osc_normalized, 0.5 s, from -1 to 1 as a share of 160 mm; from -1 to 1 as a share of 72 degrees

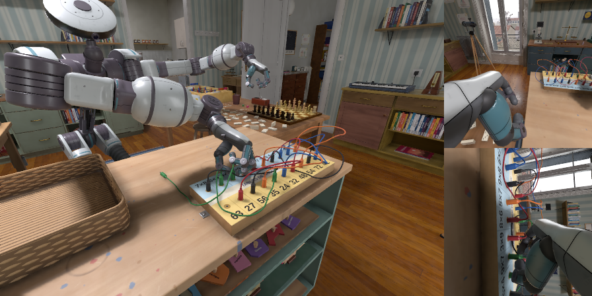R 923 -41 57, 28 -71 -64, 95 28 10, 2, tips 23 41 132, 28 74 134, 9 54 87. L 712 519 221, 7 -48 -88, -99 -15 0, 11, tips 24 -36 133, 26 -81 135, 9 -54 93. Camera 1193 -467 372, -53 74 -41, 82 58 -2

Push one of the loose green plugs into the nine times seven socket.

[-0.035, 0.077, 0.226, 0.000, 0.000, 0.000, 0.80, 0.003, -0.003, -0.003, -0.011, -0.003, -0.002, 0.000, -0.003, 0.034, 0.045, -0.848, -0.110, -0.032, 0.003, -0.283, 0.81, 0.000, 0.000, 0.000, 0.000, 0.000, 0.000, 0.000, 0.000, 0.000]
